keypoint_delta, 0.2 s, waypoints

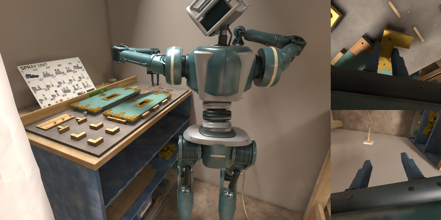R 429 233 1221, 0 100 0, -99 0 12, 60. L -73 365 1349, 0 100 0, 99 0 14, 24. Base. Camera 461, 0 39 92, 100 1 0

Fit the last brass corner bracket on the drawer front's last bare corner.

R500500500 L477500467489500487509500511 B500500500
